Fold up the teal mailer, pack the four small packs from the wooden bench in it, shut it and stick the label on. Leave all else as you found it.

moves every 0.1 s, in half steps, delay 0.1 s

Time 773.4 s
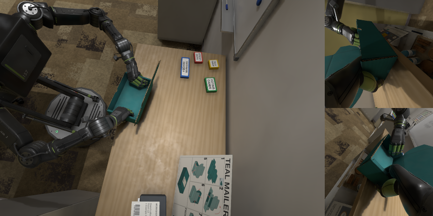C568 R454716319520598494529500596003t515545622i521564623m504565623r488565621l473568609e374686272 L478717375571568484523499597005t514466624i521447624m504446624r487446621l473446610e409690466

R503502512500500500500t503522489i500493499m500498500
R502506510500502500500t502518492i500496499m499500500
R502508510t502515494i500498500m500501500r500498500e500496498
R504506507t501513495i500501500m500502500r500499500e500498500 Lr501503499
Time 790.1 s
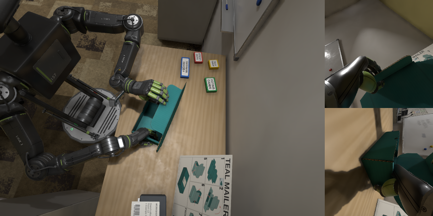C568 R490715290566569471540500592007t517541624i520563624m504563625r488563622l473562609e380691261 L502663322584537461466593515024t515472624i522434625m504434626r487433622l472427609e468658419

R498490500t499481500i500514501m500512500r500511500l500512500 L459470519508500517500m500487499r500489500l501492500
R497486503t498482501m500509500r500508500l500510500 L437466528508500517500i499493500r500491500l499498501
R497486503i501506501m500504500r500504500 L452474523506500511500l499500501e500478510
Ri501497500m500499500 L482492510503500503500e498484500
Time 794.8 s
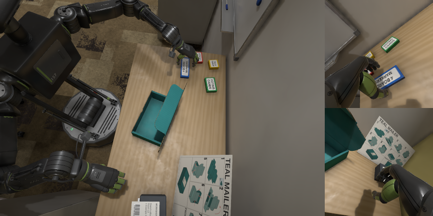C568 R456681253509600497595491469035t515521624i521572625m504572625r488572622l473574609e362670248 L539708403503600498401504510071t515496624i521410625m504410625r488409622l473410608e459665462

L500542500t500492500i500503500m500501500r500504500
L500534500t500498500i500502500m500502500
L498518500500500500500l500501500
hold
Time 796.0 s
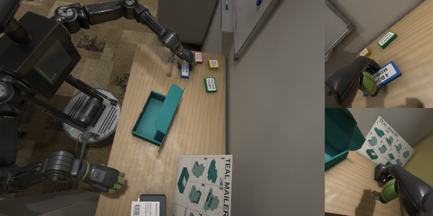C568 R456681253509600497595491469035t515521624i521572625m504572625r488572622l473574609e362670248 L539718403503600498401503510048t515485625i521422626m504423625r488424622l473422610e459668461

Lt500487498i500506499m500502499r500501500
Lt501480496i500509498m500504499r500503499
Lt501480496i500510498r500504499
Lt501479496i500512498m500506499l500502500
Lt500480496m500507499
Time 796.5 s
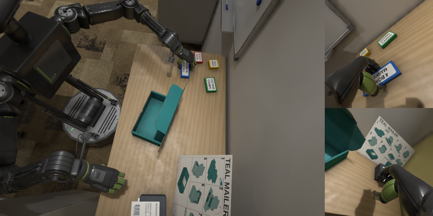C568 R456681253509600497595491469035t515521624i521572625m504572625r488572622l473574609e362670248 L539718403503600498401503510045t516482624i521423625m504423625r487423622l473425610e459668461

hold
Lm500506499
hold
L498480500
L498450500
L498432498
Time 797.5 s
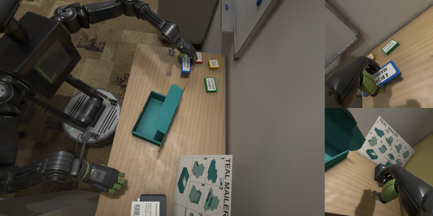C568 R456681253509600497595491469035t515521624i521572625m504572625r488572622l473574609e362670248 L536702399503600498401504510045t516483624i521423625m504423625r487424622l473426610e460662461

L440466423500506500500
L430470407500508502500
L424472396500508502500
L422476388500510500500e523486438
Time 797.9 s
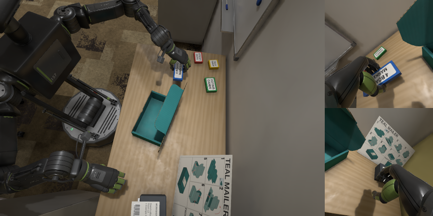C568 R456681253509600497595491469035t515521624i521572625m504572625r488572622l473574609e362670248 L524696382503600498401503515044t516483624i521423625m504423625r487424622l473426610e462661456

L424480386500510500500e521484428
L430486388500510500500e519486418
L439492391500512500500
L446496393500514500500
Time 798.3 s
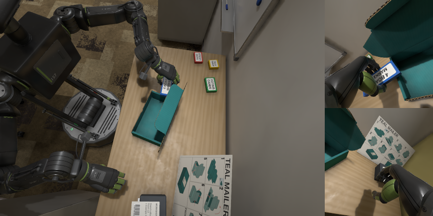C568 R456681252508600497595491469035t515521624i521572625m504572625r488572622l473574609e362670248 L507692353503600498403504524044t516483624i521423625m504423625r487424622l473426610e467658435

L451500390500518500500
L454506395500520500500
L459506407498518500500t499480496m501506499e495500421
L471504435498512500500e494498444
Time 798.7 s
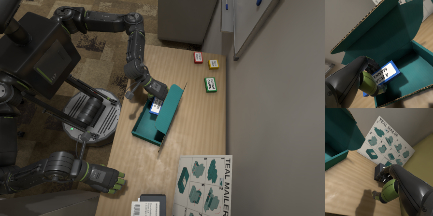C568 R456681252509600497595491469035t515521624i521572625m504572625r488572622l473574609e362670248 L497694330502600498407503537045t516483624i521423625m504423625r487424622l473426610e467658416

L488500472498506500500e496498474
hold
hold
hold
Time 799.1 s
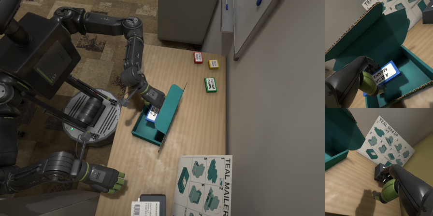C568 R456681252509600497595491469035t515521624i521572625m504572625r488572622l473574609e362671248 L495694326502600497408503539045t515483624i521423625m504423625r487424622l473426610e467658414

hold
hold
L499498504
hold
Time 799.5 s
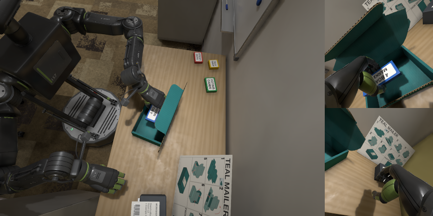C568 R456681252509600497595491469035t515521624i521572625m504572625r488572622l473574609e362671248 L495694326502600497408503539045t515483624i521423625m504423625r487424622l473426610e467658414

hold
hold
L506518501
L515538501
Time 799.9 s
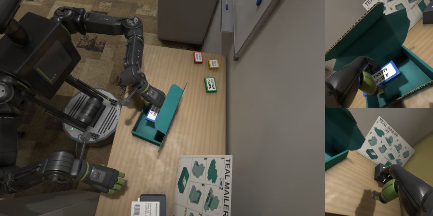C568 R456681252509600497595491469035t515521624i521572625m504572625r488572622l473574609e362671248 L496696326502600497408503539044t515483624i521423625m504423625r487424622l473426610e467659414

L516552500
L515552501
L509552502
L505550503
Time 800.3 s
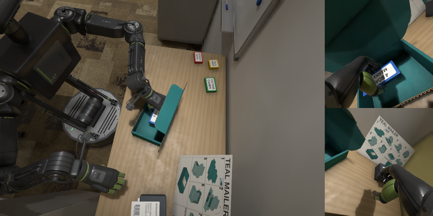C568 R456681252509600497595491469035t515521624i521572625m504572625r488572622l473574609e362671248 L499708326502600497408503539044t515483624i521423625m504423625r487424622l473426610e467665414

L501540504
L499532504e498514500
L498524502e499506496
L500518502t500485497i500508499m500504499
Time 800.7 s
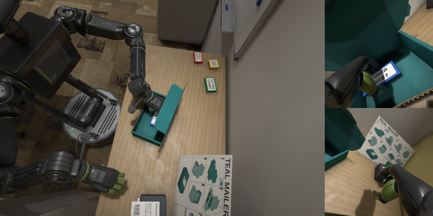C568 R456681252509600497595491469035t515521624i521572625m504572625r488572622l473574609e362670248 L500716326502600497408503539044t515483624i521423625m504423625r487424622l473426610e466669414

L498508500t500495500i500503500m500501500r500501500
Lt500501500i500499500m500499500r500499500l500499500
L498498502t500503500i500497500m500497500r500496500l500496500
Lt500504500i500495500m500495500r500495500l500494500
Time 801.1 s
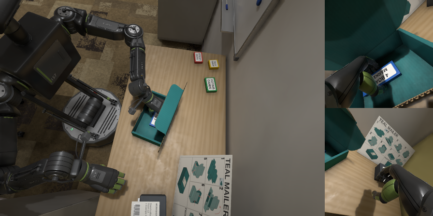C568 R456681252509600497595491469035t515521624i521572625m504572625r488572622l473574609e362670248 L500717326502600497408503539049t515485624i521421625m504422625r487422622l473425610e466669414

Lt500509500i500491500m500491500r500491500l501490500
Lt500507500i500494500m500494500
Lt500504500r500496500l500495500
Ll499497500
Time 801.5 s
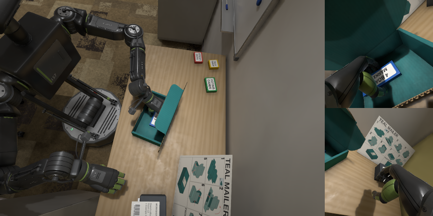C568 R456681252509600497595491469035t515521624i521572625m504572625r488572622l473574609e362670248 L500717326502600497408503539064t515493624i521414625m504414625r487414622l473415610e466669414

Ll499497500
Lt500499500
hold
Ll500499500
L498492502l500500499
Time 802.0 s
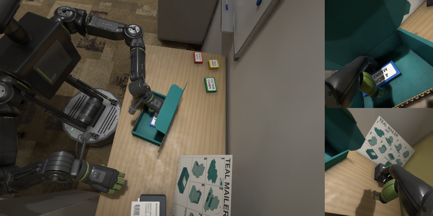C568 R456681252509600497595491469035t515521624i521572625m504572625r488572622l473574609e362670248 L500717326502600497408503539063t515492624i521414625m504414625r487414622l472412610e466669414

L498462500
L496428501
L488406503l500499499
L481402508t500506500i500494500m500494500r500494500l500493498
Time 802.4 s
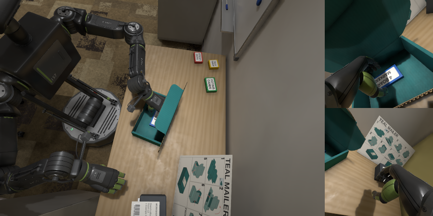C568 R456681252509600497595491469035t515521624i521572625m504572625r488572622l473574609e362670248 L499707326502600497408503539063t515492624i521414625m504414625r487414622l473415610e467666414

Re500500500 L468424521t500517500i500483500m500483500r500484500l500487495e503458514
L461454537500502500500r500484500
L475480565500504500500l500492497
L498498593500508500500l499493497
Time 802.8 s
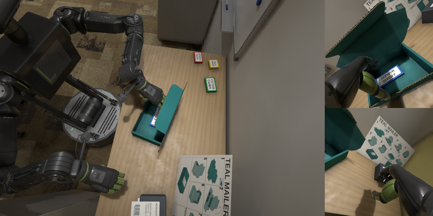C568 R456681252509600497595491469035t515521624i521572625m504572625r488572622l473574609e362670248 L492693333503600497409504540096t515508624i521397625m504398626r487397622l474406607e468658422

L518506619500512502500l498493497
L529508639500512502500l499495497e482508639
L533506650500514500500e465506647
L533506650500516500500e450510642
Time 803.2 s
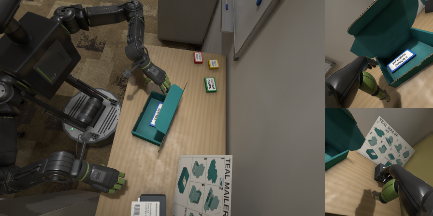C568 R456681252509600497595491469035t515521624i521572625m504572625r488572622l473574609e362670248 L497694358502600497412504547096t515509624i521397625m504397625r487396622l473400605e466660443

R498498500 L532508646500516502500e440506628
L529508639500516502500
L525508632500518500500
L525508632502518500500
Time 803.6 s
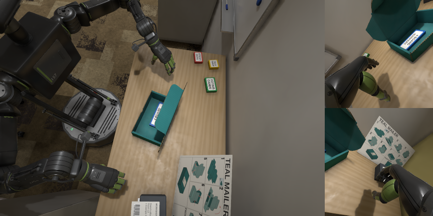C568 R456681252509600497595491469035t515521624i521572625m504572625r488572622l473574609e362670248 L504697393502600496420504560096t515509624i521397625m504397625r487396622l473401605e449661477

L524510636502520500500
L524510638500522500500
L524512638500522500500
L524510636500522500500
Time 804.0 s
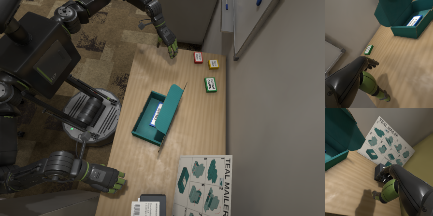C568 R456681253509600497595491469035t515521624i521572625m504572625r488572622l473574609e362670248 L510699424501600496430504571096t515509624i521397625m504397625r487396622l473401605e435661490

L523510634500522500500
L524510626500522500500
L522510616502522500500
L517508607502520500500
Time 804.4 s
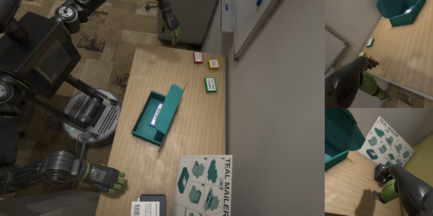C568 R456681253509600497595491469035t515521624i521572625m504572625r488572622l473574609e362671248 L515702453500600496443504582096t515509624i521397625m504397625r487396622l473401605e431661493

L514506593502516498500e516500490
L513506577502514498500e522500487
L507502541e518500490
L501498512e507500496
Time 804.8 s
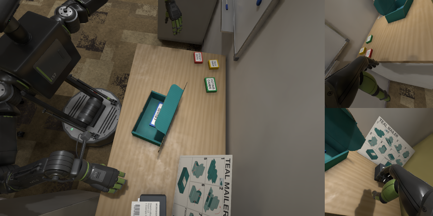C568 R457681253508600497595491469035t515521624i521572625m504572625r488572622l473574609e362670248 L518704469501600496451504587096t515509624i521397625m504397625r487396622l473401605e435661491

Le502500500
hold
L498498498500500500500
hold
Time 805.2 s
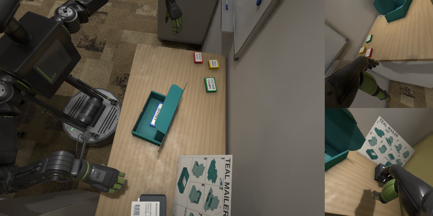C568 R456681253509600497595491469035t515521624i521572625m504572625r488572622l473574609e362670248 L518704469501600496451504587096t515509624i521397625m504397625r487396622l473401605e435661490

B500500499
B498505492
B496513480
B494523465
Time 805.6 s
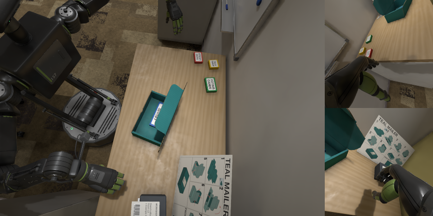C568 R454681252508600497594491468035t515521624i521572625m504572625r488572622l473574609e361670249 L519704467500600496452503588096t515509624i521397625m504397625r487396622l473401605e436661490

B492531452
B491538442
B490542435
B490546429
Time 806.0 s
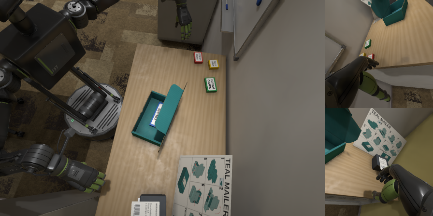C568 R433681254508600496587491451035t515521624i521572625m504572625r488572622l473574609e340670268 L536704454500600496469504595096t515509624i521397625m504397625r487396622l473401605e459661492

B490546429
B490545431
B490541437
B491536443
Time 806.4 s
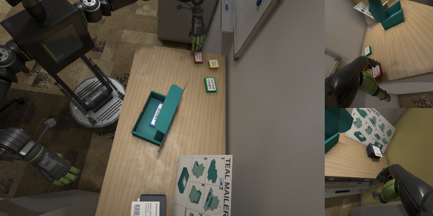C568 R410681261507600494575491434035t515521624i521572625m504572625r488572622l473574609e322670294 L553704435499600496490504599096t515509624i521397625m504397625r487396622l473401605e485661487

B493528455
B495520468
B497512482
hold
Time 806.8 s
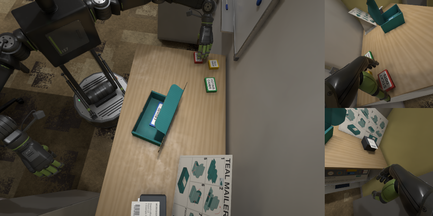C568 R399681266506600493567491427035t515521624i521572625m504572625r488572622l473574609e315670307 L559704424498600496500504600096t515509624i521397625m504397625r487396622l473401605e496661484

hold
hold
hold
hold
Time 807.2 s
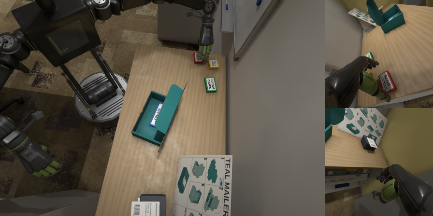C568 R398681265506600493567491426035t515521624i521572625m504572625r488572622l473574609e314670308 L559704423499600496500504600096t515509624i521397625m504397625r487396622l473401605e497661483

hold
hold
hold
L498516500t500499500r500501500l499497499
L498536500500498500500t500498500i500502500m500502500r500503500l499498499
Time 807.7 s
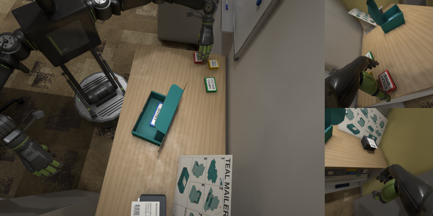C568 R399681266506600493567491427035t515521624i521572625m504572625r488572622l473574609e315670308 L559704423499600496500504600096t515509624i521397625m504397625r487396622l473401605e497662483

L498546500t500494502i500502501m500501500
L498544500t500497500i500503500m500504500r500503500l500501501
L498538500t500495501i500502501m500501500
L498530500t500490501i500505501m500502500
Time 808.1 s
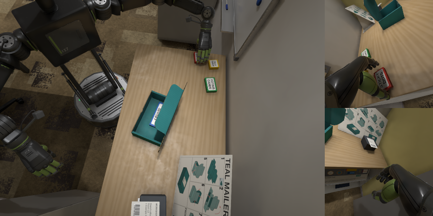C568 R399681266506600493567491427035t515521624i521572625m504572625r488572622l473574609e315670308 L559715424498600497500503600089t515504625i521401626m504400625r487400622l472400605e497664483

L496516501t500498500i500501500
Lt500493501i500504500m500503500
Lt500507499i500498499m500501500
L498498500t500500499i500502499m500505500r500505500l500505502
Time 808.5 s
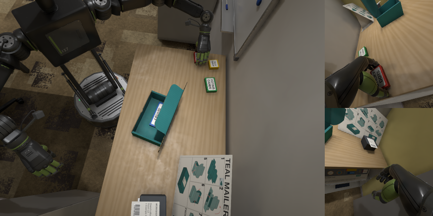C568 R399681266506600493567491427035t515521624i521572625m504572625r488572622l473574609e315670308 L559718424498600496500503600082t515499625i521403626m504401625r487400622l473402606e497664483

Lt500495499i500509499m500511500r500511500
Lt500499500i500501500m499500500r500506500l499502501
L498496500t500494500i500502500m500502500r500506500l499502501
Lt500487500i500506500m500503499r500504500l499502501
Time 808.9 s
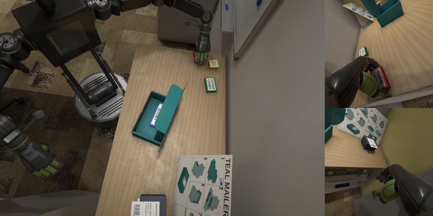C568 R399681266506600493567491427035t515521624i521572625m504572625r488572622l473574609e315670308 L559718424498600497499503600074t515498625i521409626m504409626r487409622l473409608e497664483

Lt501478499i500512500m500508499
Lr500502500
Lt500480499i500511500m500507500r501503500l500503500
hold
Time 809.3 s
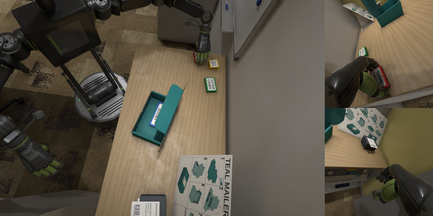C568 R399681266506600493567491427035t515521624i521572625m504572625r488572622l473574609e315670308 L559718424498600497500503600070t516494625i521410625m504410625r487410622l472411609e497664483

hold
Lr500503500
hold
L496496499
hold
